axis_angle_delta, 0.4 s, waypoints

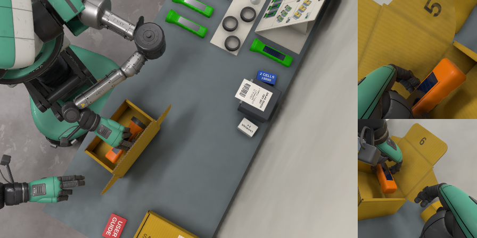R 524 -147 151, 22 36 -91, 48 77 42, 73, tips 15 3 125, 23 91 126, 6 91 125, -10 41 66, -21 39 60. L 519 80 103, 22 39 -89, -95 -12 -29, 37, tips 15 -19 124, 24 -72 126, 6 -72 125, -10 -43 56, -22 -42 51. Base. Camera 746 123 1339, -13 11 -99, 64 77 0

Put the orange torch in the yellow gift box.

right position: 0.0 0.0 0.0; gripper: 7.3; thumb: 0.0 -0.1 0.0; index: 0.0 0.0 0.0; middle: 0.0 -0.1 0.0; ring: 0.0 0.0 0.0; little: 0.0 0.0 0.0
left position: 0.7 0.0 -6.5; rotation: -0.71 -0.53 0.47 0.4; gripper: 2.3; thumb: 0.1 -1.9 -0.4; index: -0.1 0.7 -0.1; middle: 0.0 0.7 -0.2; ring: 0.0 0.0 0.0; little: 0.1 0.0 0.0
base: 0.0 0.0 0.0
